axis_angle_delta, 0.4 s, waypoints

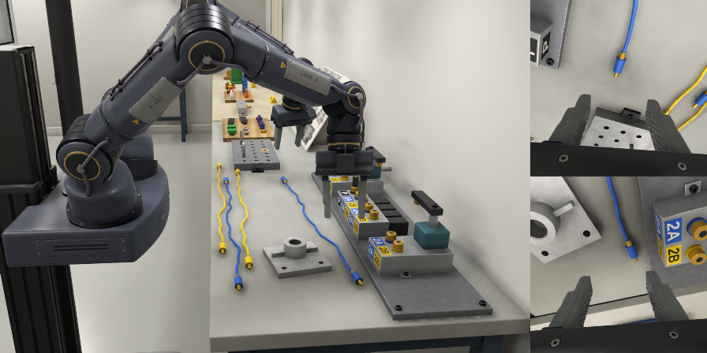R 560 -294 976, -3 -36 -93, 99 -16 3, 55. L 513 207 981, -8 31 -95, -95 -30 -2, 56. Base. Camera 322 -1176 1364, 9 94 -33, 100 -9 0

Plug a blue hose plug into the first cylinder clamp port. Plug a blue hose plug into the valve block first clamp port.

right position: 1.1 -2.0 -4.0; rotation: -0.47 0.11 0.88 18.6
left position: -0.2 0.0 -4.6; rotation: 0.69 0.21 -0.69 15.8
base: 0.0 0.0 0.0
